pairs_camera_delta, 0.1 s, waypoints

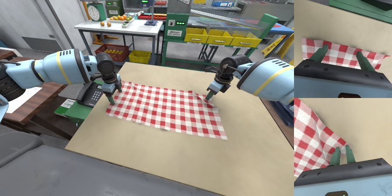R 359 -7 567, 0 64 77, 77 -49 41, 18. L -177 -10 570, -1 64 76, 23 -74 63, 90. Base. Camera 443, 0 -64 -76

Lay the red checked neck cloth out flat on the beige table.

R: position x=-1 y=+1 z=+2 rotation rx=-0.4 ry=-0.2 rz=+0.1 grip=+1 | L: position x=-1 y=+2 z=+1 rotation rx=-0.6 ry=+0.3 rz=+0.7 grip=-1 | base forward=+0 left=+1 turn_left=+0.0
